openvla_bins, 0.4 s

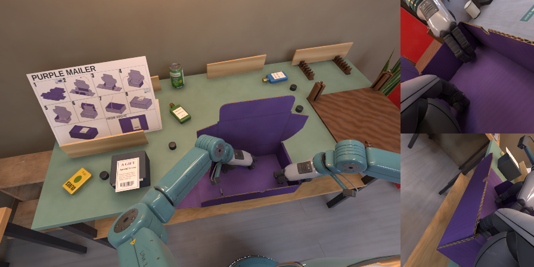R 316 163 727, 15 45 88, -99 2 16, 52, tips 15 13 124, 21 80 125, 4 80 125. L 137 128 767, 2 47 88, -98 17 -7, 78, tips 15 0 124, 21 -94 126, 4 -93 125. Base. Camera 1517, -4 -59 -81

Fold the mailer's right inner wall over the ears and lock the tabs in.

125 102 114 121 107 117 140 128 128 128 129 128 128 128 128 128 128 128 128 128 128 128 206 128 128 128 128 128 128 128 128 128 128 128 128
